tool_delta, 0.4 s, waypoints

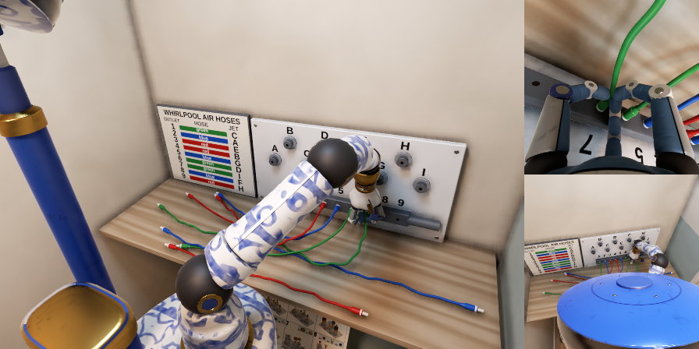R 273 708 886, 9 98 18, -88 -1 47, 2, tips 0 -11 131, 9 5 130, 0 7 129. Base. Camera 1655, -4 50 86, 100 7 0

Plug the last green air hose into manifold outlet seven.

R502500499500499500507t500518486i478487479m515485480 B501500501
